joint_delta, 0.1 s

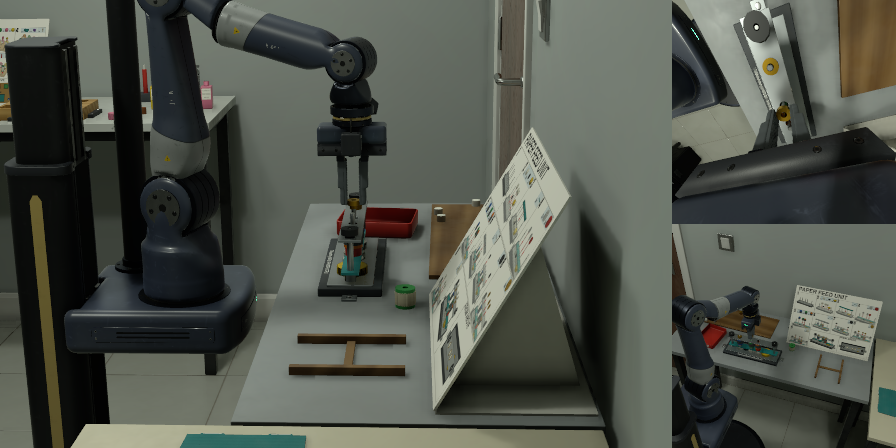R joints 17 6 99 0 75 73, 370 -97 124, 0 0 -100, 100 0 0, 20. Torso joints 340. Base. Camera 464 -1880 570, -7 96 -27, 100 6 -2

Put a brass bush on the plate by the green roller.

R500502504500494500480 B500500500
